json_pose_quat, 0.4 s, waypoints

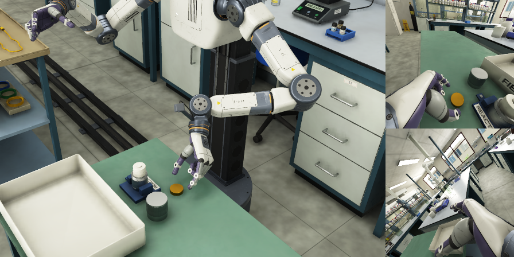R 612 -57 1171, 10 98 -15, 99 -9 8, 96, tips 15 -12 123, 21 106 124, 4 106 125, -13 107 122, -28 104 102. L 483 444 841, 65 -2 -76, -3 -100 0, 40, tips 15 -9 124, 15 -85 126, 6 -44 74, -10 -40 66, -22 -39 59. Camera 1098 1234 1710, -52 -64 -57, -78 62 2
{"right": {"position": [0.612, -0.057, 1.171], "rotation": [0.418, -0.543, -0.530, -0.499], "gripper": 0.096, "thumb": [0.015, -0.012, 0.123], "index": [0.021, 0.106, 0.124], "middle": [0.004, 0.106, 0.125], "ring": [-0.013, 0.107, 0.122], "little": [-0.028, 0.104, 0.102]}, "left": {"position": [0.483, 0.444, 0.841], "rotation": [0.005, 0.939, -0.015, 0.344], "gripper": 0.040, "thumb": [0.015, -0.009, 0.124], "index": [0.015, -0.085, 0.126], "middle": [0.006, -0.044, 0.074], "ring": [-0.010, -0.040, 0.066], "little": [-0.022, -0.039, 0.059]}}

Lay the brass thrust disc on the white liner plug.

{"right": {"position": [0.613, -0.057, 1.171]}, "left": {"position": [0.502, 0.444, 0.814], "gripper": 0.033, "thumb": [0.015, -0.014, 0.124], "index": [0.015, -0.080, 0.126], "little": [-0.021, -0.039, 0.059]}}
